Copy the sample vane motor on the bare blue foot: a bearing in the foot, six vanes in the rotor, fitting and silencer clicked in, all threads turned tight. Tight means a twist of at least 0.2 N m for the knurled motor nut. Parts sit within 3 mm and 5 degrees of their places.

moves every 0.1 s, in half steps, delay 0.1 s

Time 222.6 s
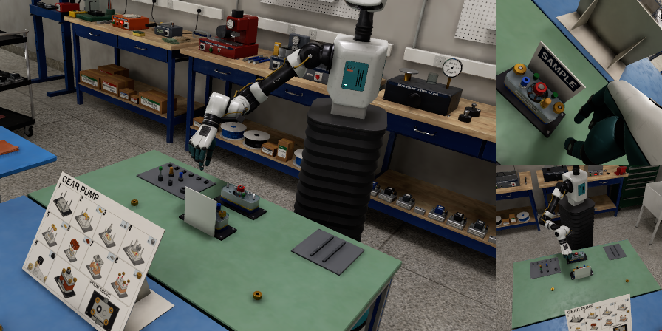C526 R477686629500600500459501409012t515528625i515566626m506543574r490541566l478539560e514655725

R377510563498492501500
R383518571500492500500
R388524577500492500500
R397532585498492501500
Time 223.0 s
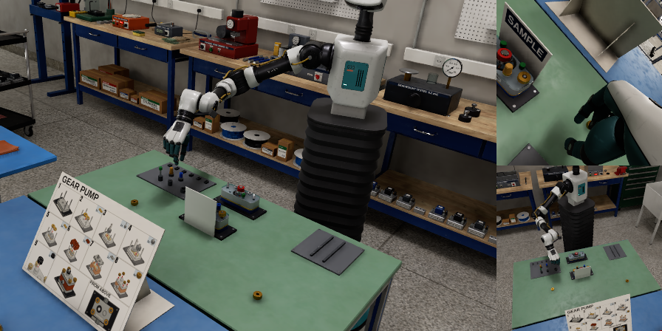C526 R454689642501600500464501407012t515528625i515566626m506543574r490540566l479539560e504638733

R409540591500492503500
R428546597500492503500
R448552594500492500500
R469550586500492500500
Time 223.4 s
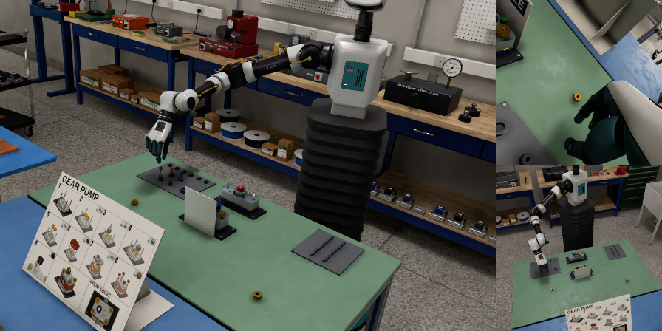C526 R436698659500600500469500405012t515528625i515566626m506543574r490540566l479539560e501631735

R490546570501494502500
R503538553501496502500
R509532538
R507518520500498500500
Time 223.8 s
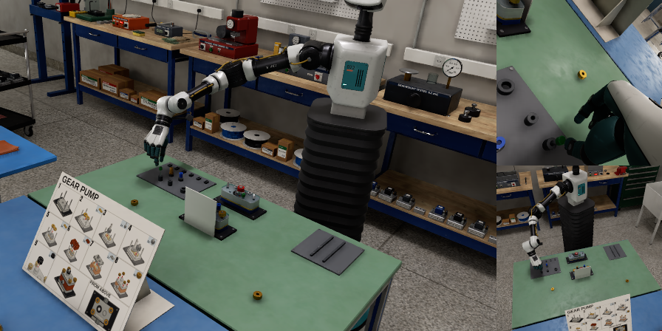C526 R433707672500600500473500404012t515528625i515566626m506543574r490540566l479539560e501630738

R506504508
hold
hold
R504496499
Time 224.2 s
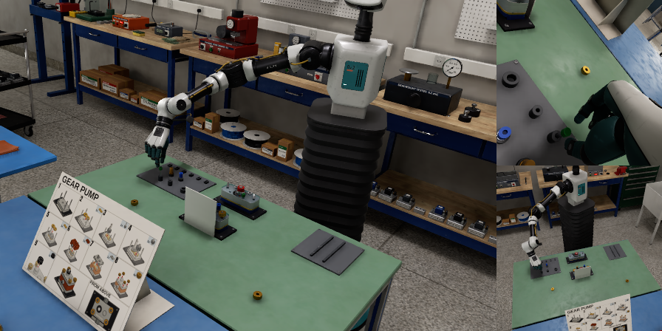C526 R434709674500600500474500404012t515528625i515566626m506543574r490540566l479539560e501630738

R504498499
R507504500
R508512501
R508518501
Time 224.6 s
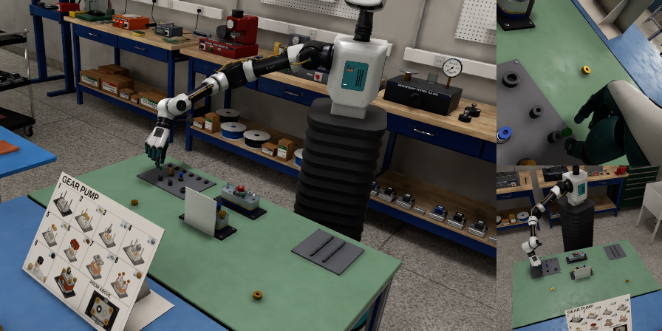C526 R434710674500600500474500404012t515528625i515566626m506543574r490540566l479539560e501631738

R506518501
R504510499
R504504499
hold
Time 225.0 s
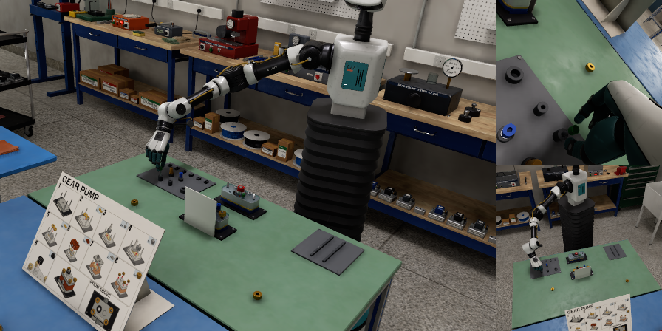C526 R434714674500600500474500404012t515528625i515566626m506543574r490540566l479539560e502635736

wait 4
R506494501
hold
hold
hold
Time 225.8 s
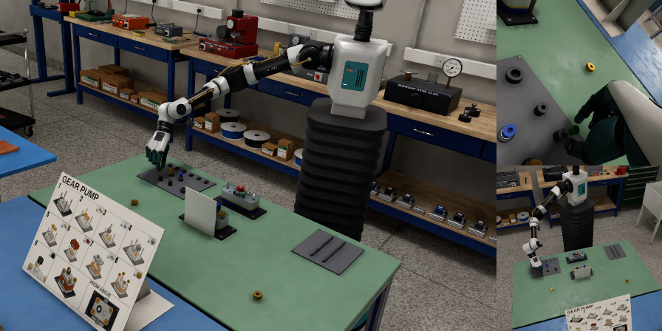C526 R434714674500600500474500404012t515528625i515566626m506543574r490540566l479539560e503635737

Rt500506500i500494500
hold
Rt500506500i501493500
Rt500505500i501493500
Rt500505500i501493500
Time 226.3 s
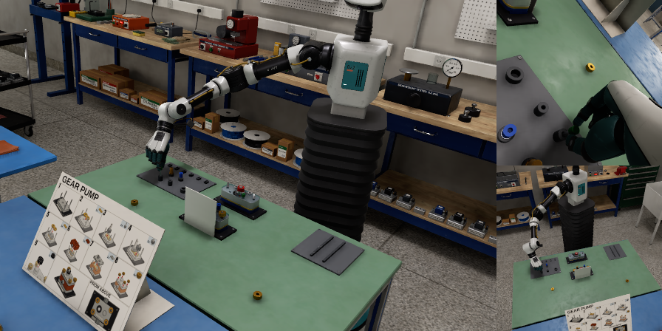C526 R434714674500600500474500404004t515533625i515560626m506543574r490540566l479539560e502635737

Rt500503499i500496499
Rt500508497i501492497m500500498r500501498l500500499
Rt501512495i502489495m500500497r500500497l501500497
R504490502t501513495i502489495m500500497
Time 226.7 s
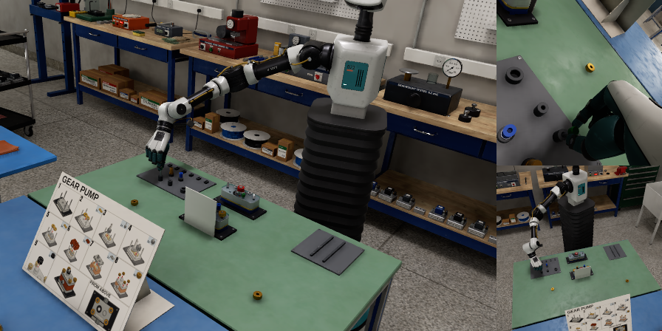C526 R434714674500600500474500404002t515534625i516558626m506544574r490540566l478539559e502634737

R504478502t502514496i502487496m500500497r500500497
R503466500m500500497r500500497l501500498
R504464499t502512497i502487496m500500497l500500498
R504468499m500500497r500500497l500500498
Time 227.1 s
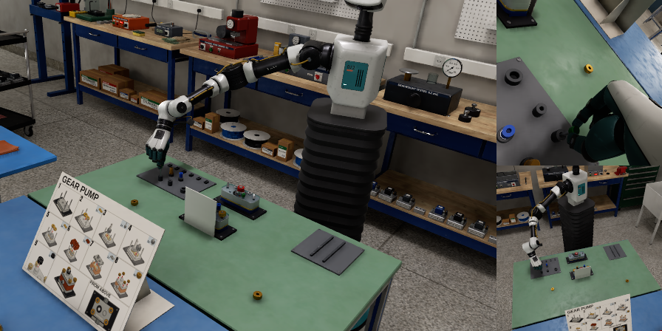C526 R434712674500600500474500404000t515535624i516558626m506544570r490540562l479539557e502632738

Rm500500497l500500498
hold
Rt502513496m500500497r500501498l500501498
hold
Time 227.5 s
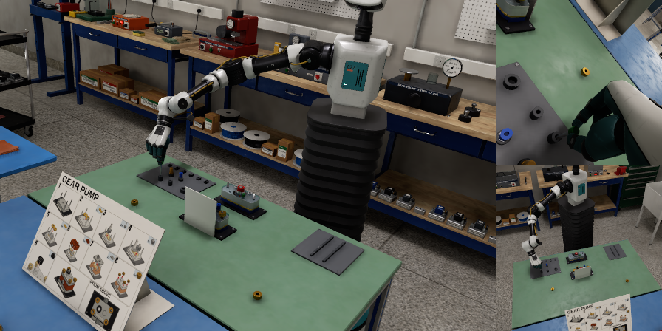C526 R434708674500600500474500404001t515535625i516557626m506544566r491540559l479540553e500628740

R503492498
R502480479m500501498r499501498l500501498
R502466456
R510452427
R524446409r500502499
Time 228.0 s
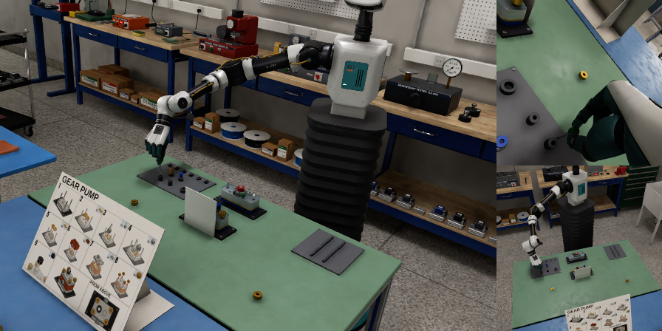C526 R434706671500600500474500404001t515535625i516557626m506545564r490541557l478541552e500629738

R545444396
R565446393
R586454395500500500500
R599460403
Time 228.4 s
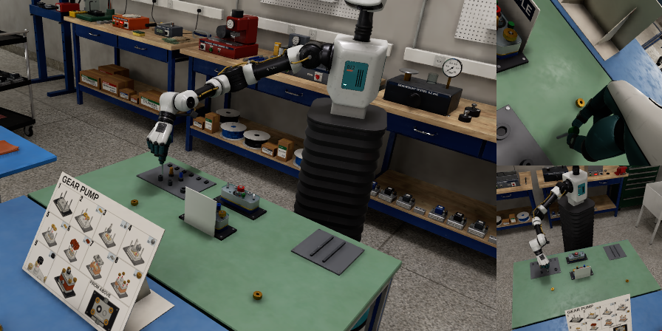C526 R441695652500600500474500404001t515535625i516557626m506545563r490543556l478541551e502635732

R611470414
R618476424
R627486436
R633490447
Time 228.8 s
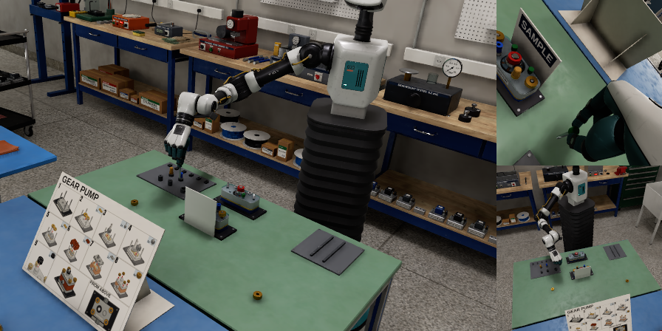C526 R461689634500600500473500404001t515535625i516557626m506545563r490543556l478541551e506644727

R638498466
R638504484
R632514513
R616518538
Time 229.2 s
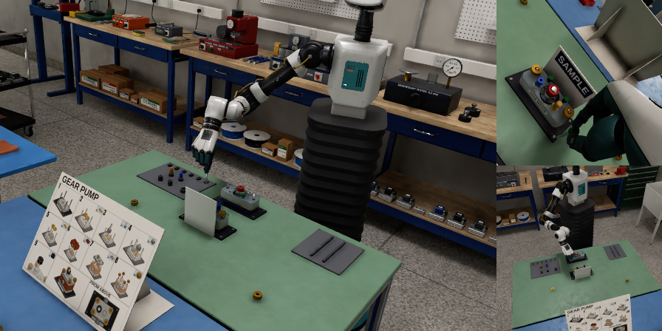C526 R486689627500600500473500404001t515535625i516557626m506545563r490543556l478541551e516657725

R585520556
R556522561500498497500
R528530544
R513536520
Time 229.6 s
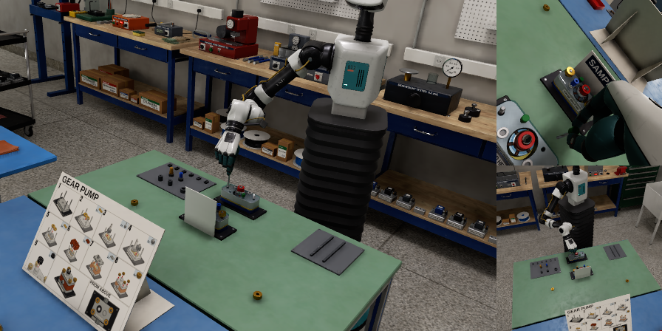C526 R504693636500600500473500404001t515535625i516557626m506545563r490543556l478541551e521659737

R504526502t503513496l500501500
hold
hold
R502498499
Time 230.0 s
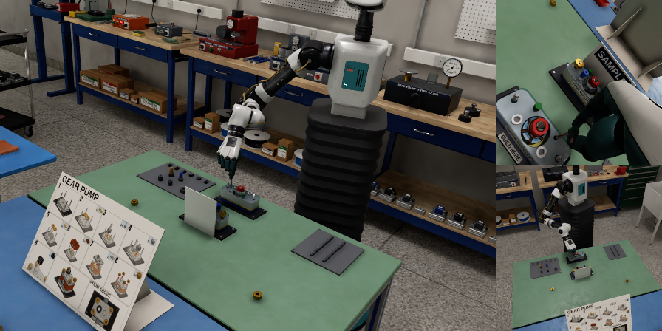C526 R505698639501600500474500404001t515535625i516557626m506545563r490543556l478542551e523660741

hold
hold
R500500497
R500504497
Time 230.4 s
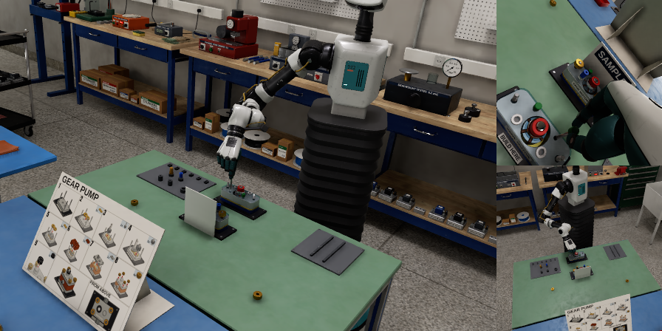C526 R505698638501600500474500403001t515535625i516557626m506545563r490543556l478542551e522660741

R502508496
R503510498
R502510499
R502508499
